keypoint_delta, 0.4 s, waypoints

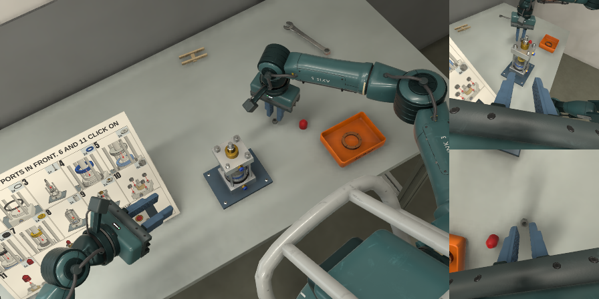R 22 976 624, -1 100 0, -85 -1 53, 18. L -214 790 310, 58 47 66, 75 1 -66, 30. Base. Camera 1019, -10 88 47, 99 11 0

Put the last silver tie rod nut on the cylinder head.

R499528500500500501500500501 L500500500 B500500500
